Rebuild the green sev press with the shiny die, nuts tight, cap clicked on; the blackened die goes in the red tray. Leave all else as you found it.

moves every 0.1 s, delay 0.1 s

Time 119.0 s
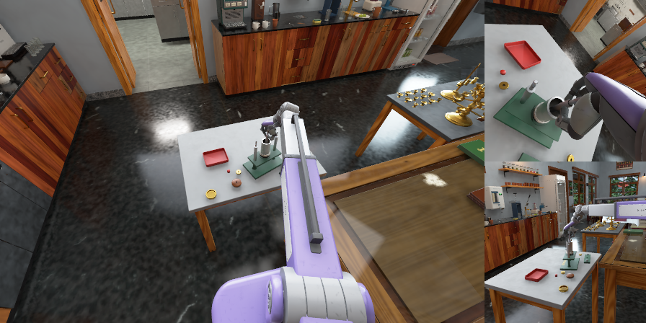C549 R531674445505600492444509583000t518535603i519558603m507534583r492531575l483531566e545620403 E488549

Rm500499496r500499496l501499496
Rt502515491i503484490m500499496r500499496l501499496
Rm500499496r500499496
Rm500499496r500499496l500500498
hold
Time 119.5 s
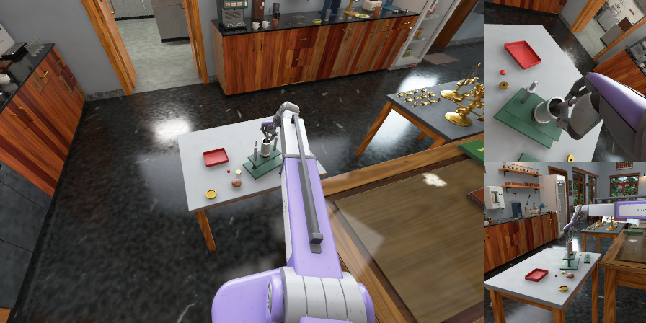C549 R531674445505600492444510583000t518536604i519559604m507532576r492529569l484530560e545620403 E488549

Rm500500497r500500496l500501499
hold
R500497499
R500493499m500501498r500500497l500501499
R500485499
R501475499
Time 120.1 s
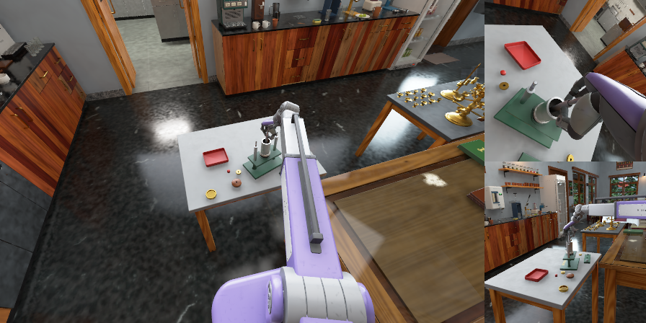C549 R531672444505600492444510583000t518536604i519558604m507532571r492529565l483531557e545620402 E488549

R501467499
R500461499
R500458500
R500458500
R500463499
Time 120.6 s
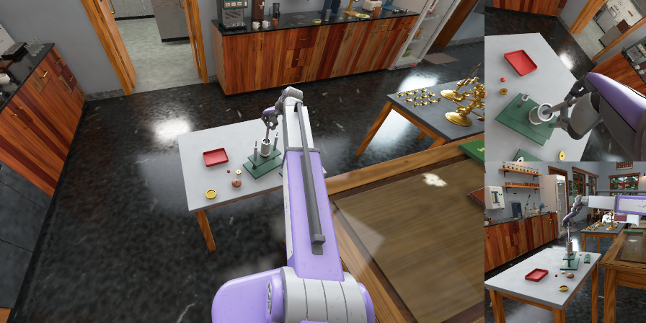C549 R531655445505600492444509583000t518536604i519558604m507533571r492529564l483531556e545606402 E488549

R500468499
R501478499
R501489499
hold
hold
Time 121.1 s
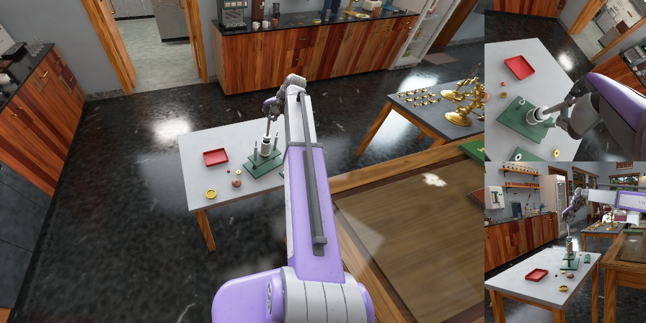C549 R531644445505600492444510583000t518536604i519558604m507533571r492529564l483531556e545595403 E488549

R500497510
R500496522
R500498537
R500503547
R500513551
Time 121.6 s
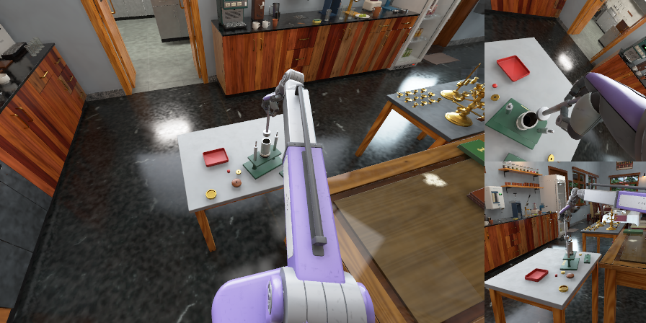C549 R531644456505600492444510583000t518536604i519558604m507533571r492529564l483531556e545595411 E488549

R500523548
R500534540
R500542533
R501550523
R501553514
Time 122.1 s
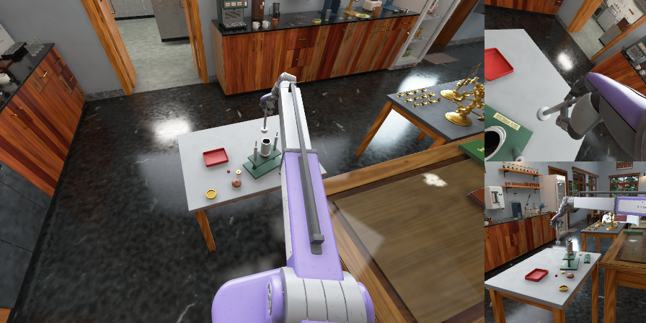C549 R531661477505599491444510582000t518536604i519558604m507533571r492529564l483531556e545607434 E488549

R501555506
R501555501
R501550499
R501542498
R500529499
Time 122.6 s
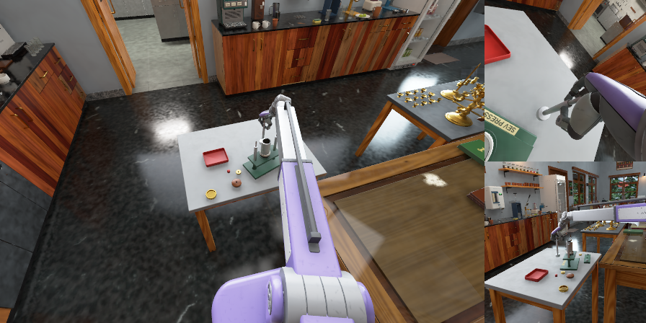C549 R531689480505600492444510583000t518536604i519558604m507533571r492529564l483531556e545632438 E488549

R500519499500500499500t501512493i503488492m500500499
R500509499t500504498i501496498m500500499
Rt500499500i500501500m500500501r500500501
Rm500500501r500500501
R501501499t500499500r500500499
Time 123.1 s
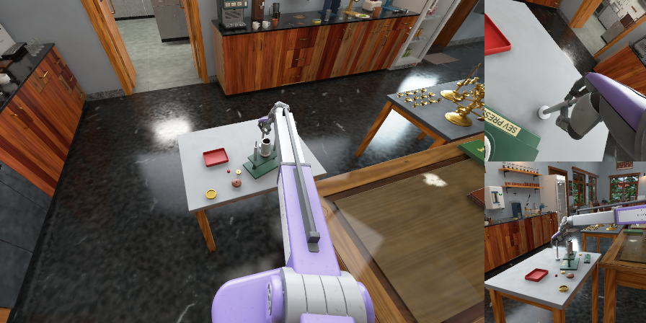C549 R531696481506599492444510583000t518535605i519560605m507533571r492528565l483531556e545640439 E488549

Rt500499500i500501500r500500499
Rt500496501i499503501m500500501r499500500
Rt499492500i499507501m500500505r500500503l500500502
Rt500492500i499508500m500501504l500500508
Rt500497499i499505500m499502510r500502508l499500510
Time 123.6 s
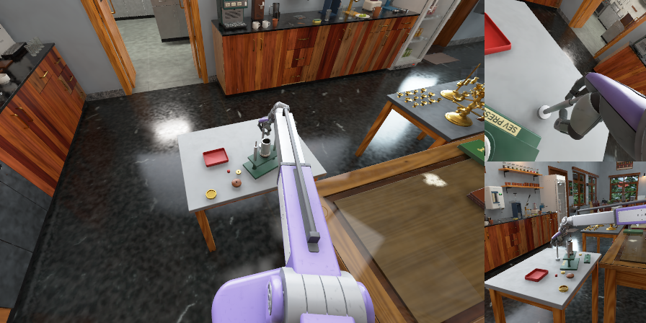C549 R531697480506599492444510583005t517529605i518565606m507532574r492528567l483531557e545641439 E488549

Ri500501499m499503510r499502507l500500505
Ri500499500m500503509r499501505l500501507
Rm500501505r500501503l500501506
Rm500501503r500501503
R500493499m500501503r500501502
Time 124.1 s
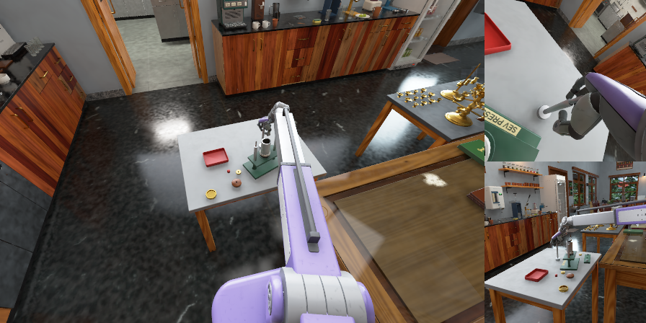C549 R531697480506599492444510583009t518527604i517568605m506535585r492531576l482532568e545640439 E488549

R500483499
R500470499
R501460499
R501457499
R501463499
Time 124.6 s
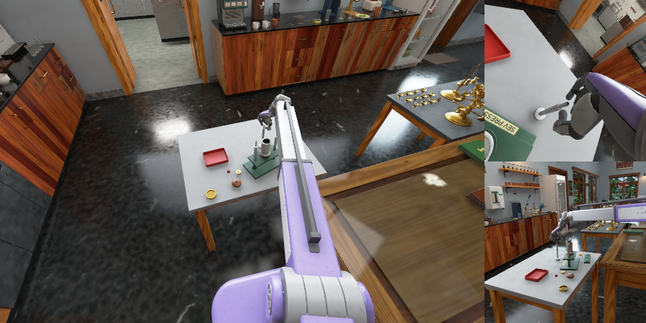C549 R531684480506599492444510583010t518528604i517568605m507536587r491531578l482532570e545631438 E488549

R500474499
hold
R500496499
R501499499
hold
hold
